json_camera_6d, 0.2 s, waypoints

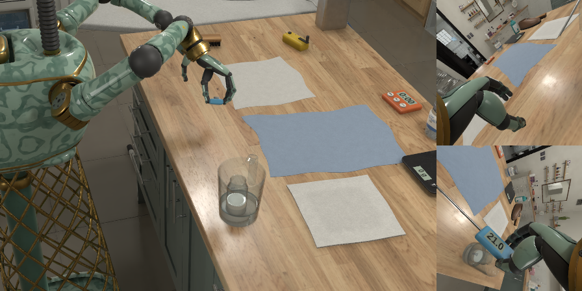R -3 -116 1633, -6 99 9, 100 5 5, 28, tips 13 17 104, 17 58 105, 3 58 105. L -68 -205 1961, -3 89 46, -100 0 -7, 48, tips 13 -9 105, 17 -70 105, 3 -70 105. Camera 1157, 4 -79 -61
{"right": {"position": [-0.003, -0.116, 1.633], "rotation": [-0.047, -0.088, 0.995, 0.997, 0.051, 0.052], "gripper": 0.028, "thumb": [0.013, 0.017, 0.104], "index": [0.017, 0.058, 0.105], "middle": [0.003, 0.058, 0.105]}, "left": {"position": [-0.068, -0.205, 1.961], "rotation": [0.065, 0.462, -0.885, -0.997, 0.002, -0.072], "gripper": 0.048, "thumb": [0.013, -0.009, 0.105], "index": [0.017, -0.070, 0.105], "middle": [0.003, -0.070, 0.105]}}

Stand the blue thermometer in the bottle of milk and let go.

{"right": {"position": [0.010, -0.119, 1.583], "rotation": [-0.035, 0.067, 0.997, 0.998, 0.059, 0.031], "gripper": 0.013, "thumb": [0.014, 0.042, 0.097], "index": [0.017, 0.042, 0.100], "middle": [0.003, 0.050, 0.102]}, "left": {"position": [-0.068, -0.204, 1.960], "rotation": [0.065, 0.462, -0.885, -0.997, 0.002, -0.072], "gripper": 0.048, "thumb": [0.013, -0.009, 0.105], "index": [0.017, -0.069, 0.105], "middle": [0.003, -0.070, 0.105]}}
